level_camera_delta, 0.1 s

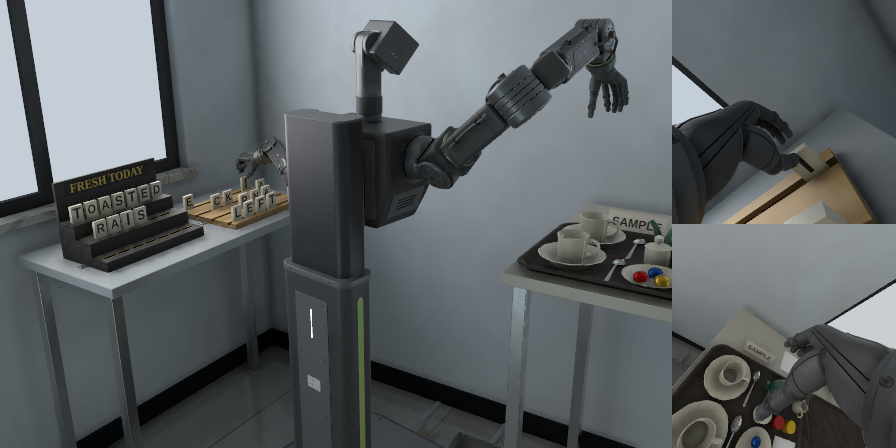R 602 293 1634, 0 100 0, 71 0 71, 81, tips 13 -10 103, 18 89 104, 3 90 105, -11 90 102, -24 88 86. L -352 648 2534, -38 88 28, 72 47 -52, 21, tips 13 -22 104, 20 -57 105, 5 -56 106, -8 -34 55, -18 -33 50. Base. Camera 713, -1 32 95, 100 3 0

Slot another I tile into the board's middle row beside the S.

R500500500 L499500498500500500501t499500500m500500500r500500500l500500499 B500500500
